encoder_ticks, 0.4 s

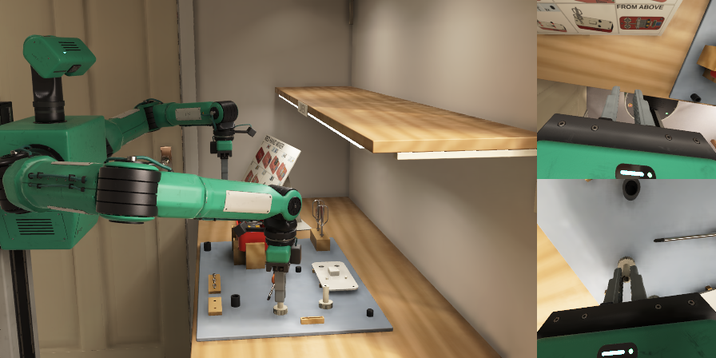R joints 99 46 -110 94 -84 76 -125, 624 -272 53, 0 0 -100, 14 99 0, 12. L joints 115 76 -105 119 -80 96 -132, 462 397 179, -1 0 -100, 9 -100 0, 22. Torso joints 606. Base. Camera 595 -1499 577, 0 98 -21, 100 -1 -1
3180,2567,796,3122,1091,2915,627,12,3361,2913,851,3407,1138,3135,548,22,606,0,0,2048

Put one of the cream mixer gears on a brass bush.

3203,2565,811,3130,1107,2944,637,0,3362,2913,851,3407,1138,3135,548,22,606,0,0,2048
